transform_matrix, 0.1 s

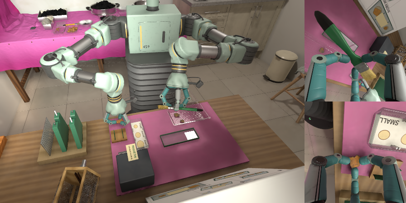R 446 -211 14, 0 0 -100, 97 -22 0, 24, tips 0 -22 132, 17 9 132, -17 9 132. L 528 34 156, 49 -13 -86, 85 -12 51, 31, tips 0 25 132, 19 -11 132, -20 -13 132. Base. Camera 1051 -126 688, -73 9 -67, 12 99 1
right matrix: 0.224 0.975 0.000 0.446 0.975 -0.224 -0.001 -0.211 -0.001 0.001 -1.000 0.014; gripper: 0.024; thumb: 0.000 -0.022 0.132; index: 0.017 0.009 0.132; middle: -0.017 0.009 0.132
left matrix: 0.166 0.853 0.494 0.528 0.985 -0.118 -0.126 0.034 -0.049 0.508 -0.860 0.156; gripper: 0.031; thumb: 0.000 0.025 0.132; index: 0.019 -0.011 0.132; middle: -0.020 -0.013 0.132
base: 0.000 0.000 0.000

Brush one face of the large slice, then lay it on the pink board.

right matrix: 0.224 0.975 0.001 0.446 0.975 -0.224 0.001 -0.211 0.001 0.001 -1.000 0.011; gripper: 0.009; thumb: 0.000 -0.018 0.129; index: 0.015 0.006 0.131; middle: -0.017 0.007 0.131
left matrix: 0.166 0.853 0.494 0.528 0.985 -0.119 -0.125 0.034 -0.048 0.508 -0.860 0.156; gripper: 0.016; thumb: 0.000 0.018 0.128; index: 0.020 -0.008 0.131; middle: -0.019 -0.007 0.130
